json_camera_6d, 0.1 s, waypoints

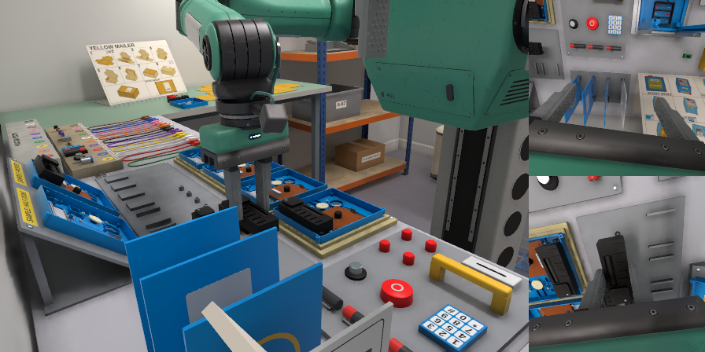R -21 42 538, 4 93 37, -82 24 -51, 33. L 108 -81 231, 5 93 37, 47 31 -83, 110. Camera 307, -5 -93 -37
{"right": {"position": [-0.021, 0.042, 0.538], "rotation": [0.565, 0.279, -0.777, -0.824, 0.240, -0.513], "gripper": 0.033}, "left": {"position": [0.108, -0.081, 0.231], "rotation": [0.883, -0.212, 0.419, 0.467, 0.307, -0.829], "gripper": 0.110}}

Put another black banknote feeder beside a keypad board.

{"right": {"position": [-0.019, 0.009, 0.597], "rotation": [0.564, 0.282, -0.776, -0.824, 0.240, -0.513], "gripper": 0.023}, "left": {"position": [0.108, -0.082, 0.232], "rotation": [0.883, -0.211, 0.420, 0.467, 0.305, -0.830], "gripper": 0.110}}
